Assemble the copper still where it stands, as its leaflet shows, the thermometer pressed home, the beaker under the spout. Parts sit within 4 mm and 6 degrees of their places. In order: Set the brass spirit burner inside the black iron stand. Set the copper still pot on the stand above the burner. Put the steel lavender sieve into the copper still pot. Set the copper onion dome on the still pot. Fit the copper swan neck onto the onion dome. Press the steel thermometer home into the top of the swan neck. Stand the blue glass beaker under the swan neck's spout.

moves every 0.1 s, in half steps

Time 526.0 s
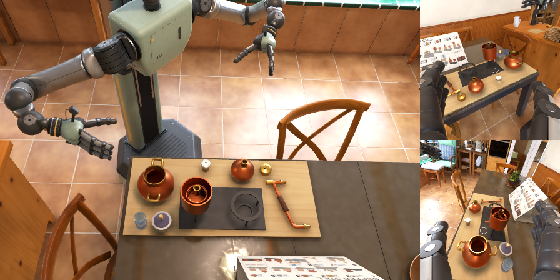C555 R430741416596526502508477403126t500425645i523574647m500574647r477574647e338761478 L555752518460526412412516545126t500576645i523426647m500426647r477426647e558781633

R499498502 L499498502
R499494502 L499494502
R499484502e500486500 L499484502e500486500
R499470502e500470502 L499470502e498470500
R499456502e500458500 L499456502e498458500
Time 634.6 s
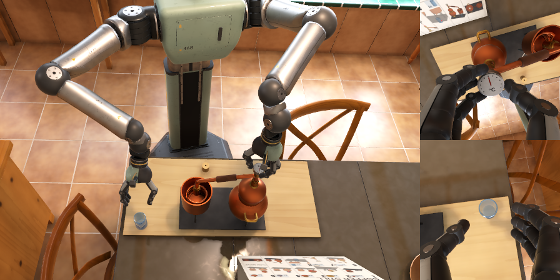C555 R450808391495583444400499506064t500459645i523541647m500540646r477541647e390707443 L552751397495599490405498531039t500530645i523489647m500474646r477490647e587666473

R513536501467510500500e516558492 L503498503t500509500i500487500m500492500r500486500
R509526502477508500500e513542493 L501490504t500511500i500484499m500490500r500480499
R505514503485504500500e509522496 L501480506t500512500i500478499m500489500r500479499
R503504503492502500500 L507468511t500508500i500484500m500493500r500484500
L514464521498500499500t500503500m500497500r500491500
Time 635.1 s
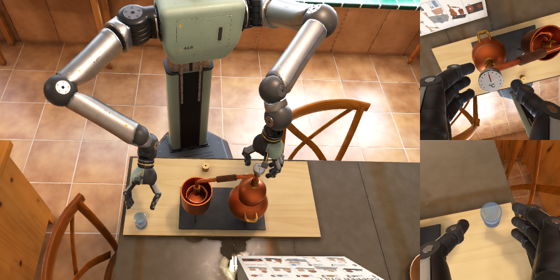C555 R451815391491571430401500513065t500458645i523541647m500541646r477541647e393716441 L553748398495599490405498531064t500543645i523466646m500461647r477467646e587664474

L527478541495500495500
L542500560492500494500t500498500i500499500m500501500r500499500
L554520575490500494500m500502500
L561532586488500493500t500497500
R502498501 L561538588488500493500t500497500
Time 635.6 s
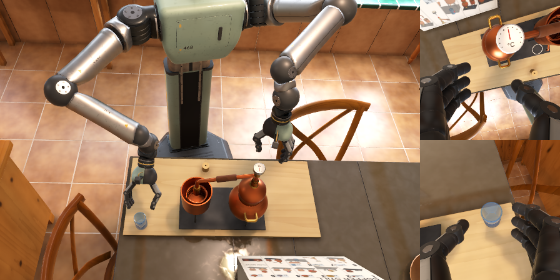C555 R451815391491571430401500513065t500458645i523541647m500541646r477541647e393716441 L564749414500598482405506531062t500542645i523463647m500462647r477463646e605661487

L559538588488498493500t500497500m500501500
L557538589488498493500
L557538589490500492500e563522569
L556536585490500492500e556524568
L553534578490500494500e552530565
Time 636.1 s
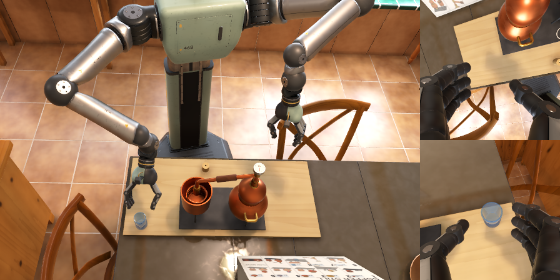C555 R451815391491571430401500513065t500458645i523541647m500541646r477541647e393716441 L580760437507595470405516528059t500539645i523463647m500463647r477463646e624667507

L540526560493500496500
L527518541495500495500
L514508521
hold
hold
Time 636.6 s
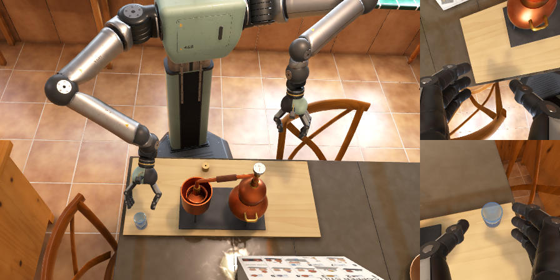C555 R451815391491571430401500513065t500458645i523541647m500541646r477541647e393716441 L587764446510594466406520528059t500539645i523463647m500463647r477463646e631672516

hold
R498504500
R497514495
R497530488e502518500
R496542483500498498500e500528506
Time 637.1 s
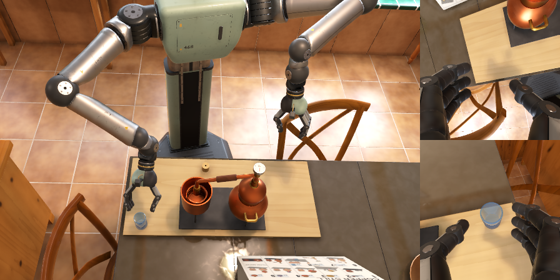C555 R451818389491570430401500513065t500458645i523541647m500541646r477541647e394717441 L587764446510594466406520528059t500539645i523463647m500463647r477463646e631672516

R493550481e501532506
R493548481498498499500e506528500
R496538484e514522497
R497530488e506522500
R499518494e499518504
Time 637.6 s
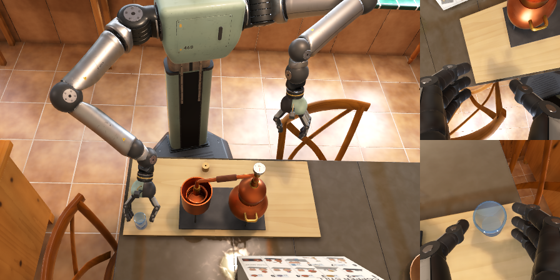C555 R450830384492570429401501512065t500458645i523541647m500541646r477541647e395724442 L587764446510594466406520528059t500539645i523463647m500463647r477463646e631672516

R498510499e499514504
Re497506503
hold
hold
hold
Rt500504500i500497500m500496500r500496500
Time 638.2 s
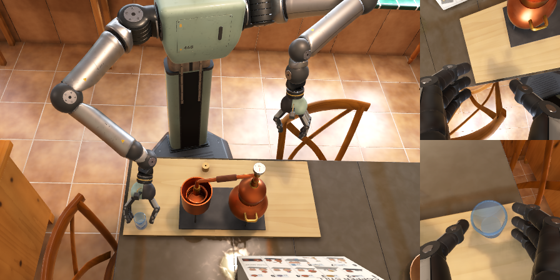C555 R449831383492570429401501511065t500458645i523541647m500541646r477541647e394726443 L587764446510594466406520528059t500539645i523463647m500463647r477463646e631672516

Rt500505500i500495500m500495500r500495500
Rt500505500i500495500m500495500r500495500
Rt500505500i500495500m500495500r500495500
Rt500505500i500495500m500495500r500495500
Rt500505500i500495500m500495500r500495500
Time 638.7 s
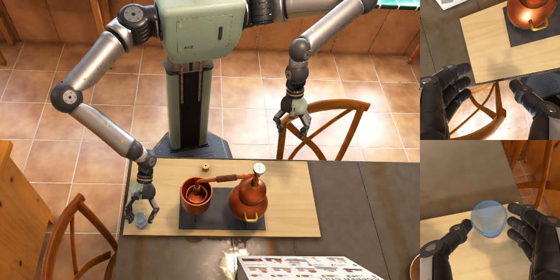C555 R449831383492570429401501511051t500465645i523534647m500533647r477534647e394726443 L587764446510594466406520528059t500539645i523463647m500463647r477463646e631672516

Rt500505500i500495500m500495500r500495500
Rt500505500i500495500m500495500r500495500
Rt500505500i500495500m500495500r500495500
Rt500505500i500495500m500499500r500495500
Rt500501500i500495500m500501500r500495500
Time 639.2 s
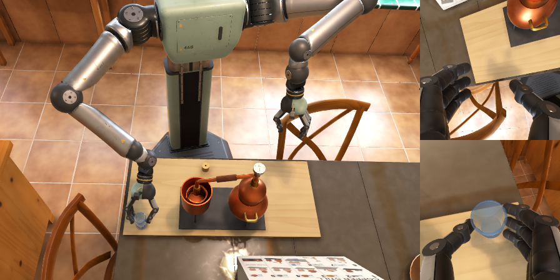C555 R449831383492570429401501511043t500470645i523527647m500530647r477526647e394726443 L587764446510594466406520528059t500539645i523463647m500463647r477463646e631672516

Ri500495500r500495500
Ri500499500r500495500
Rr500495500
Rt500505499i500497499m500498500r500499500
Rt500511497i500493498m500495499r500496498
Rt500514496i500493498m500494499r500495498
hold
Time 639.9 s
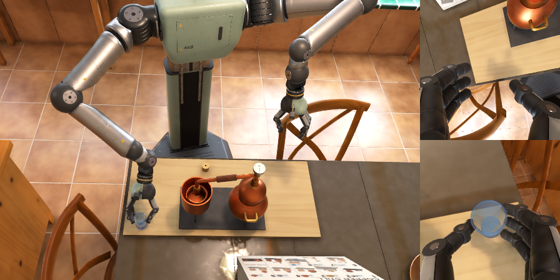C555 R449831383492570429401501511041t500471645i523525647m500529647r477523646e394726443 L587764446510594466406520528059t500539645i523463647m500463647r477463646e631672516

R500494502i500492498m500494499r500494499
R500486502
R504478507m500493499
R513470517t500513497
R530472536500498500500i500491498
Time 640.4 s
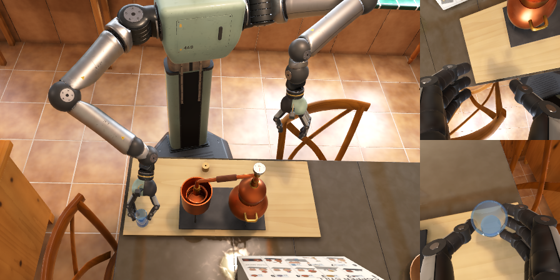C555 R451827386492570429401501511040t500471645i523525647m500529647r477522647e393725443 L587764446510594466406520528059t500539645i523463647m500463647r477463646e631672516

R545480557500496500500t500515496i500490498m500492498r500494498
R558490574500494500500t500516496m500491498
R566498582500494500500
R569502586500494500500t500516495i500489497
R569504586500494500500
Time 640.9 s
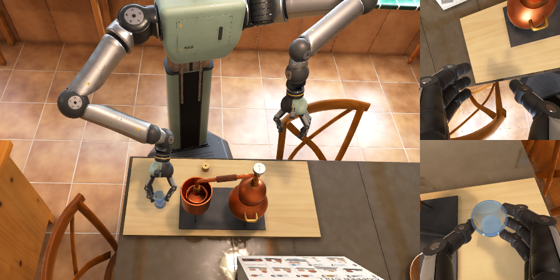C555 R466825404496570429400501507040t500472645i523525647m500529647r477521646e397733443 L587764446510594466406520528059t500539645i523463647m500463647r477463646e631672516

R572504589500492500500
R570504588500494500500
R571502579500494500500
R575502570500494498500
R579502550498494499500
